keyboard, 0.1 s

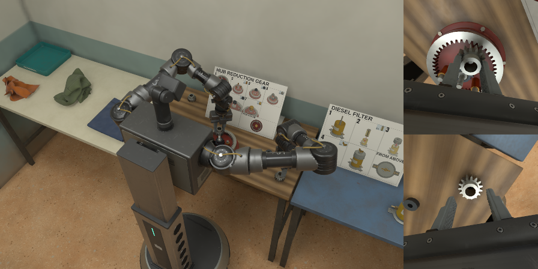R 300 1491 1069, 1 100 1, 14 0 -99, 54. L 6 1469 1332, -11 99 -3, 97 11 21, 33. Base. Camera 1565, -5 75 66, 100 6 0

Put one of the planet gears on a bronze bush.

L> f1 l2 x33
